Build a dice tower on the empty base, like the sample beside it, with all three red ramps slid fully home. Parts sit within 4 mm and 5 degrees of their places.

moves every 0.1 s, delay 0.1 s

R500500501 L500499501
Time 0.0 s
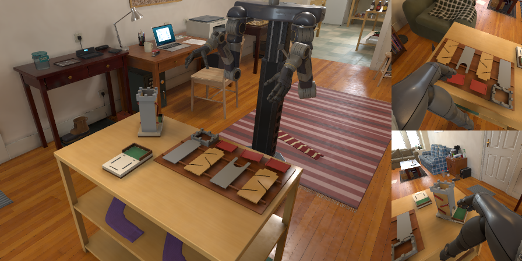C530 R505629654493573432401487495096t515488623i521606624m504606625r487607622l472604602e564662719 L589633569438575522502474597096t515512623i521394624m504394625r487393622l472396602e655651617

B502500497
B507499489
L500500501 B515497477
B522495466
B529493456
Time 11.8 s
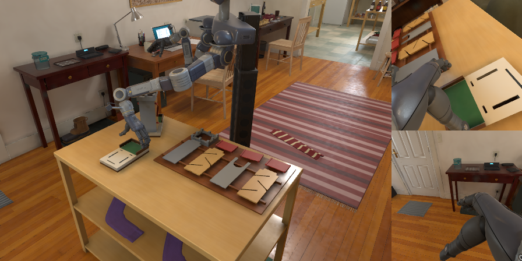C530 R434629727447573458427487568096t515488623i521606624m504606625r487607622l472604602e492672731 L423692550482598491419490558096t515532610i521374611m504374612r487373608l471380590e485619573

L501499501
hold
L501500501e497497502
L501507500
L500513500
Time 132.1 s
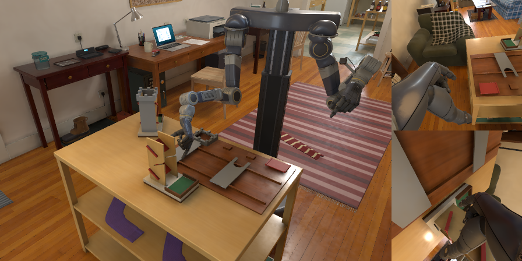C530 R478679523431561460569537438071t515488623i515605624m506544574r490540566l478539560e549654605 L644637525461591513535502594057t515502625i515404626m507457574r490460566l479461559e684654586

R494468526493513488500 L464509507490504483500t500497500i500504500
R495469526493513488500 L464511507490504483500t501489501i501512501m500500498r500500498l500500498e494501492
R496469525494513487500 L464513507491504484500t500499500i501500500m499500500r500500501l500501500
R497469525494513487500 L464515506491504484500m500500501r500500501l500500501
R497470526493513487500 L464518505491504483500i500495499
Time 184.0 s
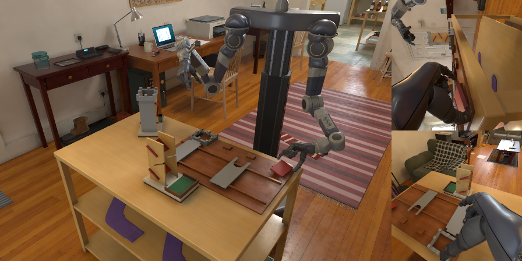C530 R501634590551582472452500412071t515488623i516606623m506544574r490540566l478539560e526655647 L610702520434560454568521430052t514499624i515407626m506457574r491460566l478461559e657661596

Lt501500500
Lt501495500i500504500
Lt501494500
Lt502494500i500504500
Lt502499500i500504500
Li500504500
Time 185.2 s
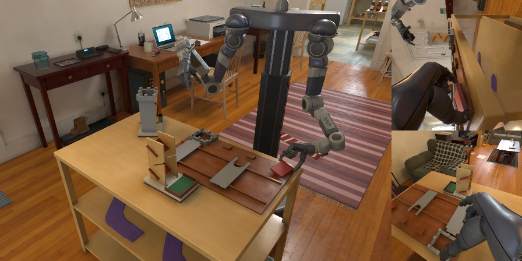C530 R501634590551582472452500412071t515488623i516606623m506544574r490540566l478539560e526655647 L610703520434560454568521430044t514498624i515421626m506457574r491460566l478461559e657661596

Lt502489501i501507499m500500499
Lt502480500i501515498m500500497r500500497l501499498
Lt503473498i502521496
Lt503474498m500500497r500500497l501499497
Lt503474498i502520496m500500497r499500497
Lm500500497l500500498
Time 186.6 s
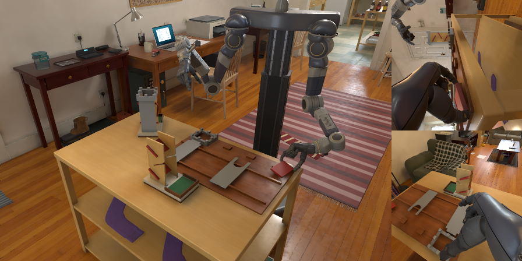C530 R501634590551582472452500412071t515488623i516606623m506544574r490540566l478539560e526655647 L610703520435560454568521430042t513496624i515422625m506455563r490458556l478458551e657661596

hold
Lm500499500r499499499
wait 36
L499489502
L499477502
L500468501
L501463500
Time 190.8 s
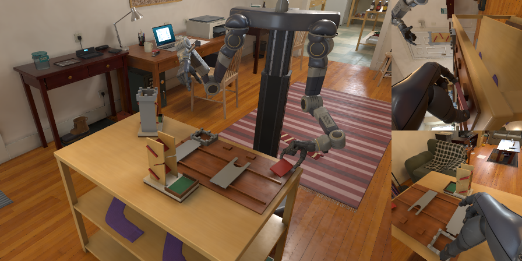C530 R501634590551582472452500412071t515488623i516606623m506544574r490540566l478539560e526655647 L609696520434560454568521430042t515495624i515422625m506455563r490457556l478458551e655662597

L501466501
L501472501
L500484500
hold
L501499501
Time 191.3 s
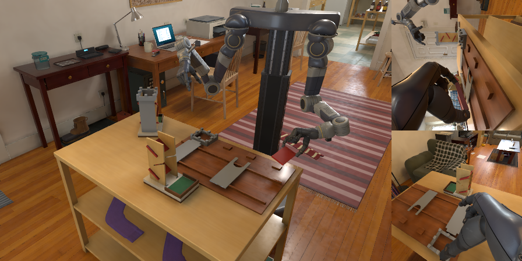C530 R501634590551582472452500412071t515488623i516606623m506544574r490540566l478539560e526655647 L609683520434560454568521430042t515495624i515422625m506455563r490457556l478458551e656662597

Le504500501
hold
Lt500476498i502521496
hold
hold
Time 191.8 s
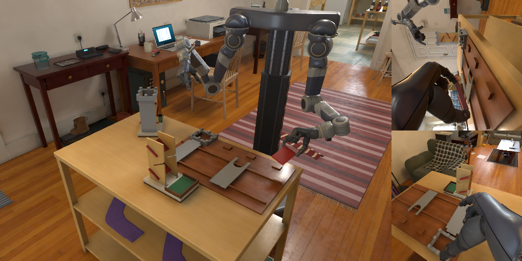C530 R501634590551582472452500412071t515488623i516606623m506544574r490540566l478539560e526655647 L609683521434560454568521430042t514495624i515422625m506455563r490457556l478458551e657662597

hold
hold
hold
B500497497
B498487488
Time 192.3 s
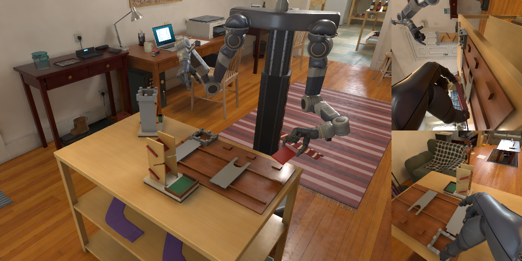C530 R501634591550582472452500412071t515488623i516606623m506544574r490540566l478539560e526655647 L609683521434560454568521430042t514495624i515422625m506455563r490457556l478458551e656662597

B496472474
B494459461
B493450453
B492446450
B492448452
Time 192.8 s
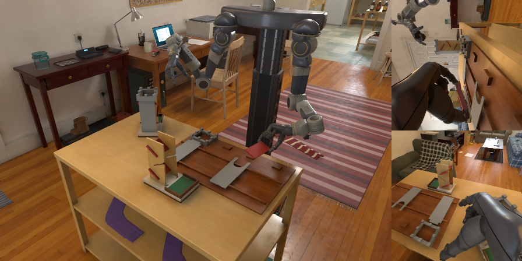C530 R476634620546582465440500420071t515488623i516606623m506544574r490540566l478539560e510655672 L573682535428560464557521420042t514495624i515422625m506455563r490457556l478458551e631662604

B493456458
B495468469
B498483483
hold
hold
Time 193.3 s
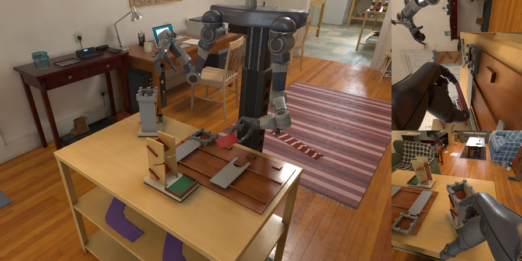C530 R463634642542581460432500427071t515488623i516606623m506544574r490540566l478539560e501655690 L551682547425560471549520415042t514495624i515422625m506455563r490457556l478458551e616662610

hold
L499499502
hold
hold
hold
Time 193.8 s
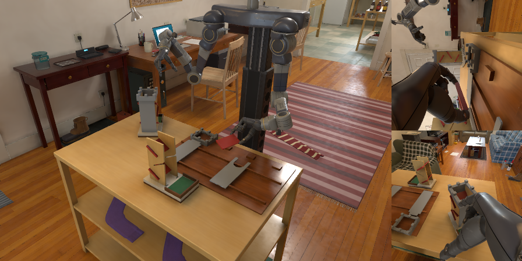C530 R463634641542582461432500426071t515488623i516606623m506544574r490540566l478539560e502655690 L551682547425560471549521415042t514495624i515422625m506455563r490457556l478458551e616662610

hold
hold
hold
hold
hold
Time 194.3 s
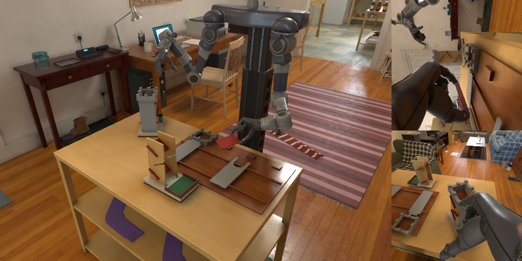C530 R464634641542582461432500426071t515488623i516606623m506544574r490540566l478539560e501655690 L552683547425560471549521415042t514495624i515422625m506455563r490457556l478458551e616662610

hold
hold
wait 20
L491496491497499498500
L480492480493497496500
L473489472491497494500
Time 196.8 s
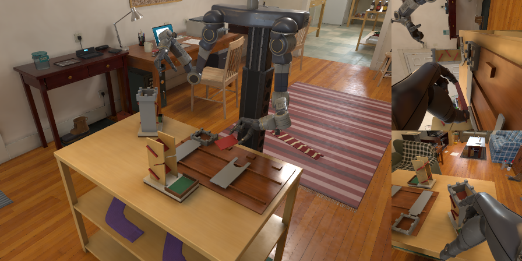C530 R464634641542582461432500426071t515488623i516606623m506544574r490540566l478539560e501655690 L547681542428561467551515416042t514495624i515422625m506455563r490457556l478458551e620661605

L470488468490496493500
L468487466489496493500
L467487466489496494500
L467486466489495494500
L467486467489495494500
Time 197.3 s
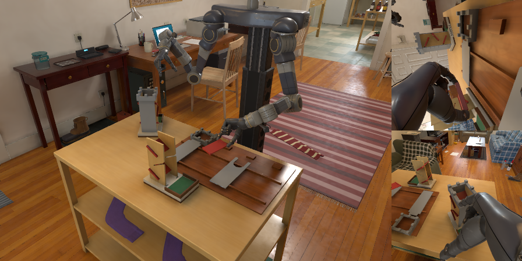C530 R464634641542582461432500426071t515488623i516606623m506544574r490540566l478539560e502655690 L530675523439562451558492419042t514495624i515422625m506455563r490457556l478458551e625654580

L467487467488496493500e487478455
L467487466488496493500e483475457
L467487465489495494500
L467487466489495494500
L467487466488496493500
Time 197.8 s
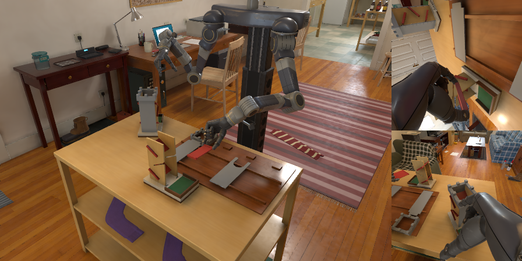C530 R464634641542582461432500426071t515488623i516606623m506544574r490540566l478539560e502655689 L513668503452558434561468427042t513495624i515422625m506455563r490457556l478458551e614641558

L467487467488496493500
L467491472490496494500
L468496479492497495500
L473501490495498497500
L479505499
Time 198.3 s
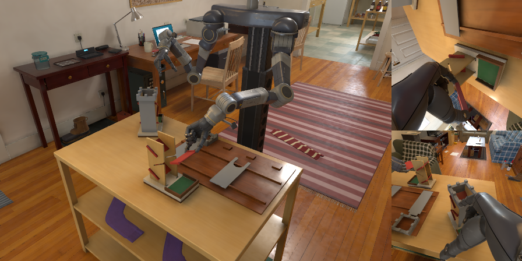C530 R463634641542582461432500426071t515488623i516606623m506544574r490540566l478539560e502655690 L495665490461551423561451437042t513495624i515422625m506455563r490457556l478458551e596629549

L489505501
L498501501
hold
hold
hold
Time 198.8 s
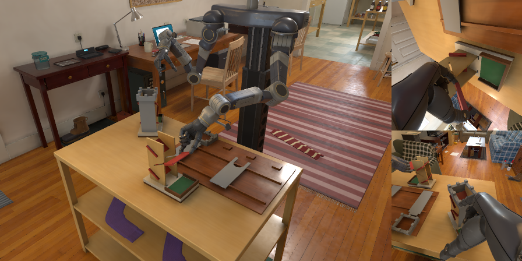C530 R464634641542582461432500426071t515488623i516606623m506544574r490540566l478539560e502655690 L492666490461551423561451438042t513495624i515422625m506455563r490457556l478458551e593628549

hold
hold
hold
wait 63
L499500501
L497501502500500501500
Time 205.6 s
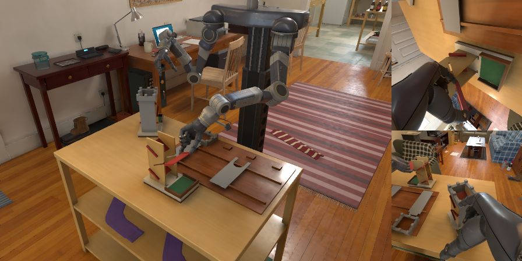C530 R463634641542582461432500426071t515488623i516606623m506544574r490540566l478539560e502655690 L492666490462551423561451438042t513495624i515422625m506455563r490457556l478458551e592628549

L496501503
L496502505
L496503505
L498503505
L500501504
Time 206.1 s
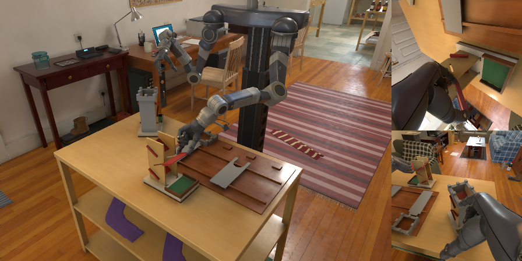C530 R463634641542582461432500426071t515488623i516606623m506544574r490540566l478539560e502655690 L490668492461550423561452438042t513495624i515422625m506455563r490457556l478458551e591628550

L502500504
L502500504500499500500
L501501504499498501500
L500501504498497501500
L500501504498496501500
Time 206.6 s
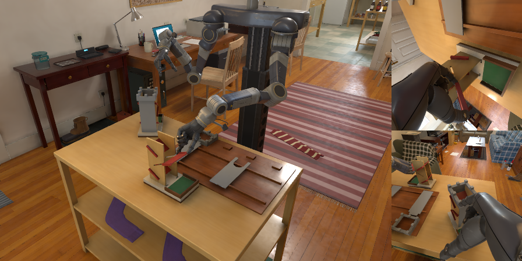C530 R464634641542582461432500426071t515488623i516606623m506544574r490540566l478539560e502655690 L490669494462549422563451439042t513495624i515422625m506455563r490457556l478458551e592630551

L498502505498496502500e500502501
L497503506498495502500
L497503506498495502500
L495504507498495502500
L493505508498496501500
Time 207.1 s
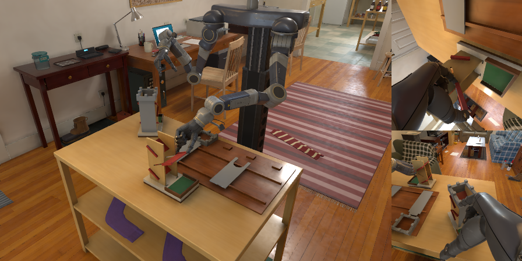C530 R464634641542582461432500426071t515488623i516606623m506544574r490540566l478539560e502655690 L488671496469545416570451448042t513495624i515422625m506455563r490457556l478458551e591632553

L491507510498498501500
L490508510499499501500
L489509511500499501500
L488508510
L489508510
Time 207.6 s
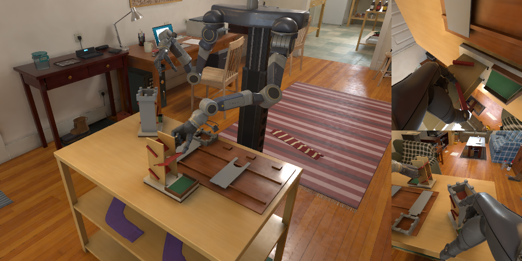C530 R463634641542582461432500426071t515488623i516606623m506544574r490540566l478539560e502655690 L481675501471544415572451450042t513495624i515422625m506455563r490457556l478458551e586633556

L491506508
L494505507
L496503505
L496503505
hold
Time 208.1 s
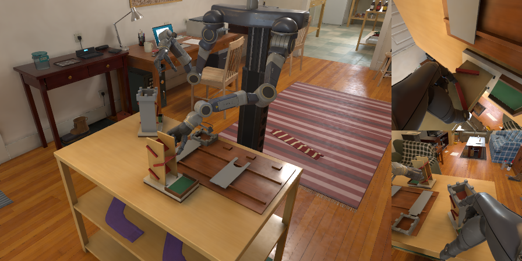C530 R463634641542582461432500426071t515488623i516606623m506544574r490540566l478539560e502655690 L477678504471543415572451450042t513495624i515422625m506455563r490457556l478458551e582633558

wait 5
L502500501
hold
hold
L501499501
hold
hold
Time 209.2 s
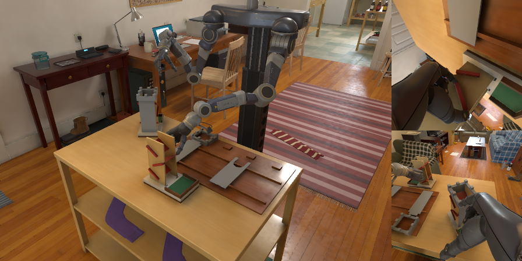C530 R463634641542582461432500426071t515488623i516606623m506544574r490540566l478539560e502655690 L477678505471543415572451451042t513495624i515422626m506455563r490457556l478458551e582633558

hold
hold
hold
Lt503476498i502521497
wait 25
Lt501486499i501513498
Lt500498500i500502500
Lt500501500i500499500
Lt500502500i500497500
Lt500503500i500496500
Lt501505500i500492500m500501502r500501501l500501501
Lt501505500i500490499m500501505r500501502l501503503
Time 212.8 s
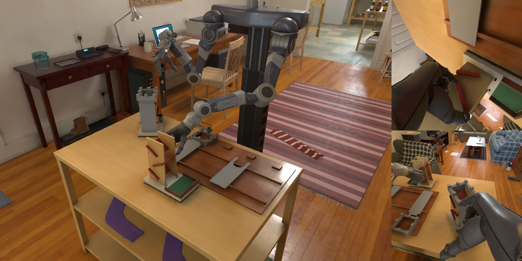C530 R463634641542582461432500426071t515488623i516606623m506544574r490540566l478539560e502655690 L477678505471543415572451450048t513499624i515417626m506455563r490457556l478458551e582633558

Lt501501500m500500506r500502506l501503504
L504497503t501497501m500500506r500501504l501501505
L510492512t501495500i500499500m500500505
L515489517m500501505r500500502l500500502
L516488518l500500502
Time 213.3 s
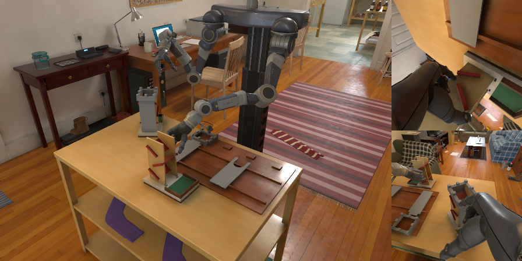C530 R463634641542582461432500426071t515488623i516606623m506544574r490540566l478539560e502655690 L479676508470543415572451450051t515498624i515408625m506456572r490459561l478460556e587636558

L512490513r500500502
L506495506r500500502l501500502
Lr500500502
Lr500500502
L501499501l500500501
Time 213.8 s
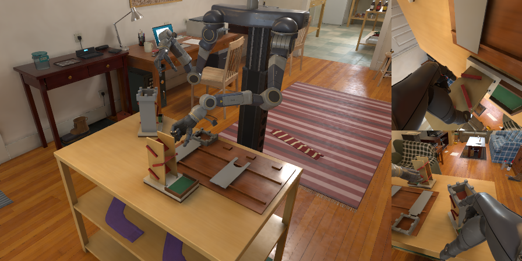C530 R463634641542582461432500426071t515488623i516606623m506544574r490540566l478539560e502655690 L483674513471543415572451450050t515497624i515408625m506456574r490459565l479461559e590638559

hold
hold
hold
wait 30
B500500499
B500498491
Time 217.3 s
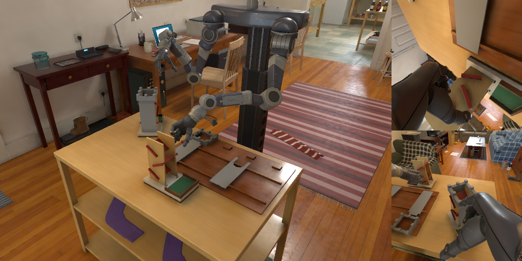C530 R463634641542582461432500426071t515488623i516606623m506544574r490540566l478539560e502655690 L483674513471543415572451450050t515497624i515408625m506456574r490459565l478461560e590639559

B500494475
B500490457
B500487445
B500486440
B500486442
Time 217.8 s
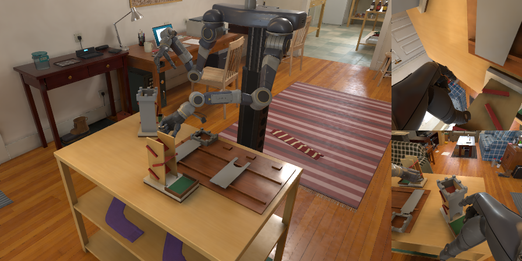C530 R459634660536582455423500437071t515488623i516606623m506544574r490540566l478539560e504655705 L460674531459544420564452441050t515497624i515408625m506456574r490459565l478461560e570639562

B500489451
B500492467
B500497485
hold
hold
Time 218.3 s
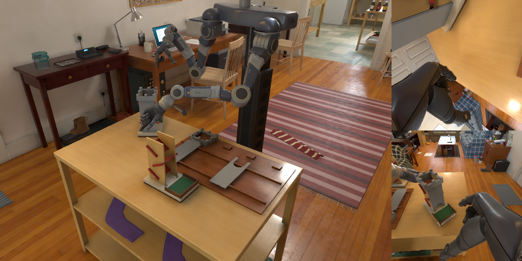C530 R457634679530581451415500447071t515488623i516606623m506544574r490540566l478539560e507655716 L441673551449543426556451433050t515497624i515408625m506456574r490459565l478461560e557639566

hold
hold
hold
hold
hold
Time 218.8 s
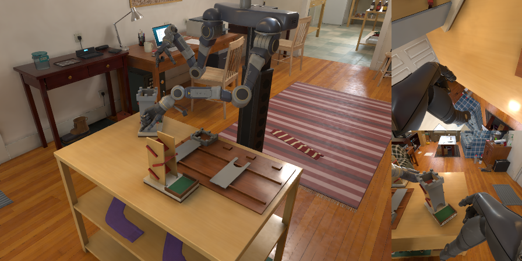C530 R457634679530582451415500447071t515488623i516606623m506544574r490540566l478539560e507655715 L442674550449543426556451433050t515497624i515408625m506456574r490459565l478461560e557639566

hold
hold
hold
hold
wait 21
L503496495503495502500t500492500i500507500
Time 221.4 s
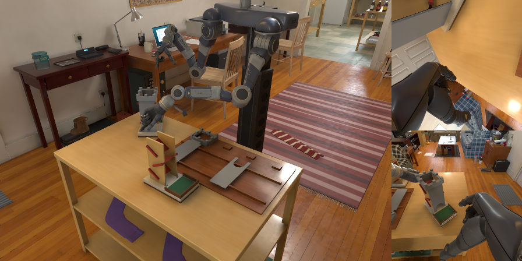C530 R457634679530582451415500447071t515488623i516606623m506544574r490540566l478539560e507655715 L442674550449543426556451433050t515497624i515408625m506456574r490459565l478461560e557639566

L505492490506490503500t500486500i500513500
L507490487509487504500t500487500i500513500
L507489485510486505500t500489500i500512500
L507488484510485505500t500491500i500512500
L507488484510484505500t500492500i500512500
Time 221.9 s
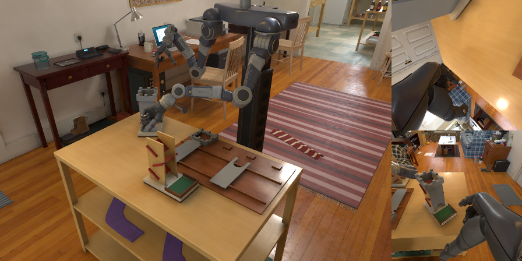C530 R457634679530582451415500447071t515488623i516606623m506544574r490540566l478539560e507655715 L445669543464552423574466442023t515480624i515427625m506456574r490459565l478461560e558640567

L507488485510484505500t500492500i501510500
L507488484510485504500t500491500i500505500
L507488484509485505500t500501500
L507488483509485505500t500494499i501510498m500500498r500500499l501500498
L508488483510485505500t500499500i500501500m499500500r500500501l501500500
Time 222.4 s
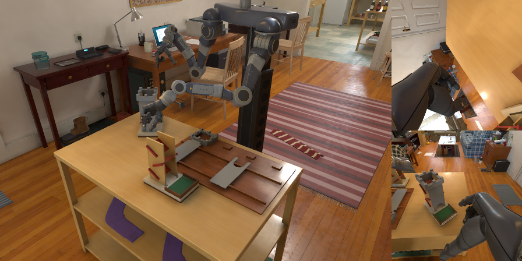C530 R457634679530582451415500447071t515488623i516606623m506544574r490540566l478539560e507655715 L448664535479563425590482460011t515473624i515436625m506456574r490459565l478461560e557639568

L507487483510484505500t501492498i501506498m500500499r500500499l500500499
L507488484510484504500t500500501i499496501m500500501r500500501l500500501
L508488484510485504500t500497500i500503500l501500500
L508488483509485505500t500492498i501509498m500500498r500500498l500500498
L508488482509485505500t500501500i500497500m500500501r500500501l500500501
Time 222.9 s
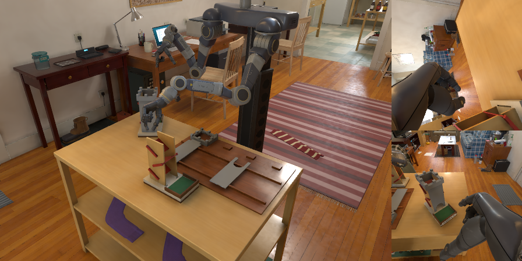C530 R457634679530582451415500447071t515488623i516606623m506544574r490540566l478539560e507655715 L453658526494575435599496485003t515467624i516442625m506457574r490459566l479461559e554637567

L508489483510485505500m500500501r500500501l500500501
L507488483510484505500i499492502
L508488483510484505500t500502501
L508488483510485505500
L508488483510485505500
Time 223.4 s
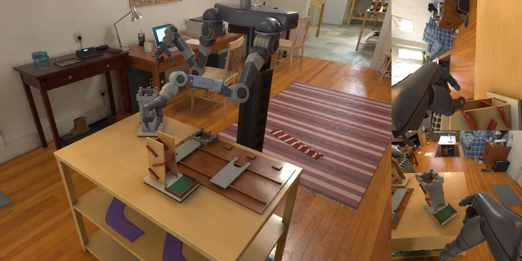C530 R457634679530582451415500447071t515488623i516606623m506544574r490540566l478539560e507655715 L457652517503586450599505515007t515469624i516438626m506456574r490459566l479461560e551633565

L508488483510485504500
L508488483509485504500
L508489482509485505500
L509489482510484505500
L509488482510484505500
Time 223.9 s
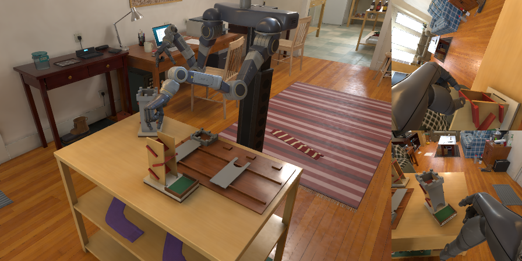C530 R457634679530582451415500447071t515488623i516606623m506544574r490540566l478539560e507655715 L461647508507595469590508544007t515469624i516438626m506456574r490459566l479461560e548627562

L509488483510485505500
L509489483510485504500
L509489483510485504500
L509489483509485505500
L509492483509486505500
